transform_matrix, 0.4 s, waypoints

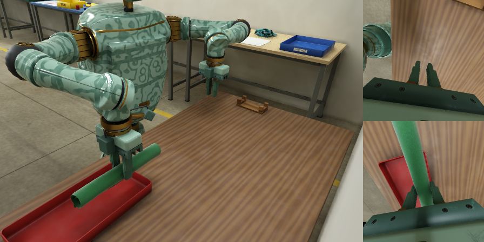R 568 -397 116, 1 0 -100, 99 11 1, 32. L 413 146 114, 0 0 -100, 100 9 0, 18. Base. Camera 1047 -684 571, -60 62 -50, 71 70 2
right matrix: -0.109 0.994 0.009 0.568 0.994 0.109 -0.003 -0.397 -0.004 0.008 -1.000 0.116; gripper: 0.032
left matrix: -0.091 0.996 0.000 0.413 0.996 0.091 -0.001 0.146 -0.001 -0.001 -1.000 0.114; gripper: 0.018
base: 0.000 0.000 0.000

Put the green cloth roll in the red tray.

right matrix: -0.117 0.993 0.008 0.553 0.993 0.117 -0.004 -0.475 -0.005 0.008 -1.000 0.120; gripper: 0.022
left matrix: -0.091 0.996 0.000 0.412 0.996 0.091 -0.001 0.146 -0.001 0.000 -1.000 0.114
